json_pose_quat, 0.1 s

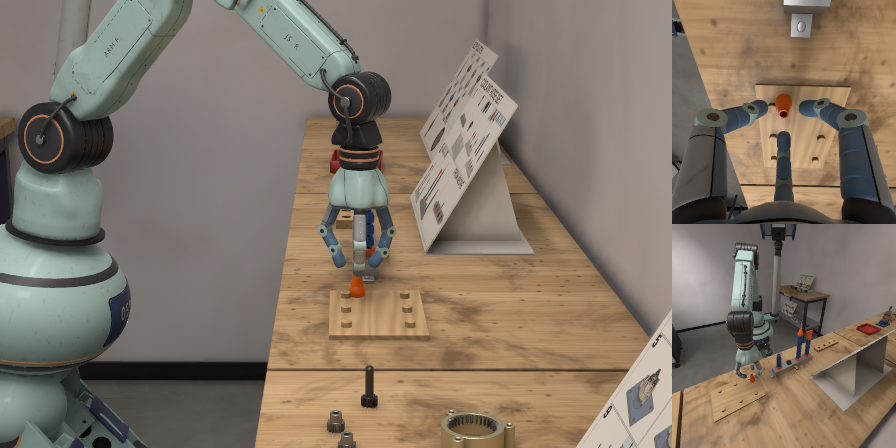R 449 -216 921, -1 1 -100, 88 -48 -1, 42, tips 0 -29 146, 24 14 146, -25 14 146. Base. Camera 405 -1854 1410, 1 97 -25, 100 -1 0
{"arm": {"position": [0.449, -0.216, 0.921], "rotation": [0.005, -0.861, -0.508, 0.001], "gripper": 0.042, "thumb": [0.000, -0.029, 0.146], "index": [0.024, 0.014, 0.146], "middle": [-0.025, 0.014, 0.146]}, "base": [0.000, 0.000, 0.000]}

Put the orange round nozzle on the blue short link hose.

{"arm": {"position": [0.449, -0.216, 0.900], "gripper": 0.031, "thumb": [0.000, -0.026, 0.145], "index": [0.022, 0.012, 0.145], "middle": [-0.022, 0.013, 0.145]}}
